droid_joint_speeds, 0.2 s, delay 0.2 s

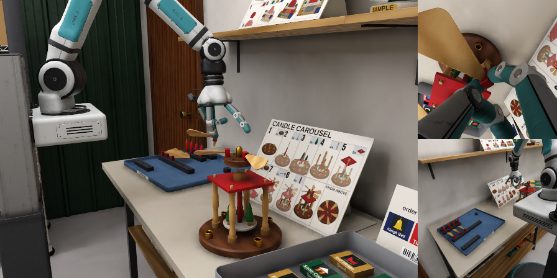R joints 23 18 117 -12 45 14, 472 -218 262, -4 -14 -99, 87 -49 4, 158, tips 0 28 98, 13 -3 146, 69 94 130, -69 95 129, -11 -2 146. Torso joints 816. Base. Camera -14 -1262 506, 39 89 -22, 91 -41 -2

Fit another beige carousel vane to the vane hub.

[0.39, 0.03, -0.25, 0.12, 0.07, 0.85, 0.00, 0.000, 0.000, 0.000, 0.000, 0.000, 0.000, 0.000, 0.000, 0.000, 0.000, 0.000, 0.000, 0.000, 0.000, 0.000, 0.000, 0.000, 0.000, 0.00]
